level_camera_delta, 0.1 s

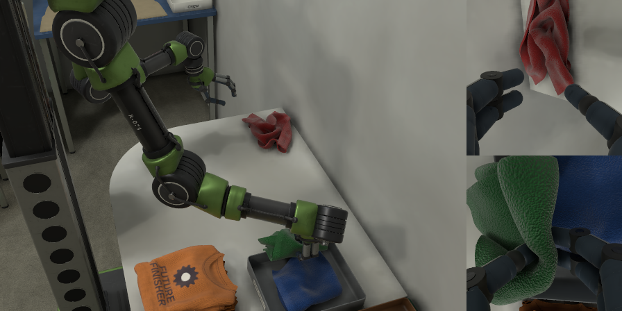R 183 1050 851, -5 99 15, 30 16 -94, 6, tips 0 -11 143, 12 11 144, -12 12 144. L -17 996 1473, 74 67 3, -67 74 -4, 39, tips 0 28 146, 12 -27 147, -12 -28 147. Base. Camera 1152, 0 65 76, 100 0 0

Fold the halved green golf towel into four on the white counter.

R505508485502501501494t500525486i500482492m500481491 L500500500500500500501t500500500i500500500m500501500
